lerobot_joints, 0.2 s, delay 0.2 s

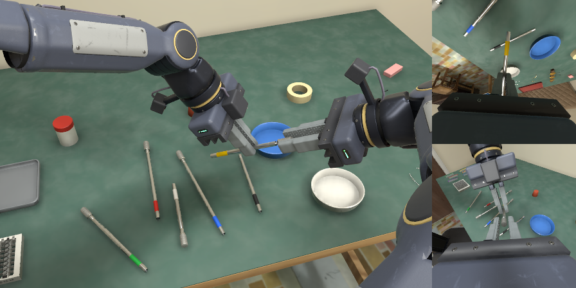R joints 15 58 9 54 30 78 71, 629 -143 174, 0 85 -53, 100 0 0, 19. L joints -20 60 -4 64 16 44 99, 628 -75 138, 17 -51 -84, 98 9 15, 7. Torso joints 522. Camera 131 -233 655, 65 29 -70, 38 -92 -2
{"right_j1.pos": 15.3, "right_j2.pos": 58.2, "right_j3.pos": 8.9, "right_j4.pos": 53.6, "right_j5.pos": 30.3, "right_j6.pos": 77.6, "right_j7.pos": 70.8, "right_grip.pos": 17, "left_j1.pos": -19.9, "left_j2.pos": 60.1, "left_j3.pos": -4.0, "left_j4.pos": 63.6, "left_j5.pos": 15.8, "left_j6.pos": 44.1, "left_j7.pos": 99.3, "left_grip.pos": 6, "t1.pos": 522.0}

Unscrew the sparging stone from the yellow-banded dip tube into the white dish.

{"right_j1.pos": 11.1, "right_j2.pos": 58.0, "right_j3.pos": -0.8, "right_j4.pos": 53.5, "right_j5.pos": 38.4, "right_j6.pos": 79.8, "right_j7.pos": 124.6, "right_grip.pos": 17, "left_j1.pos": -19.9, "left_j2.pos": 60.1, "left_j3.pos": -4.0, "left_j4.pos": 63.7, "left_j5.pos": 15.8, "left_j6.pos": 44.0, "left_j7.pos": 99.2, "left_grip.pos": 0, "t1.pos": 522.0}
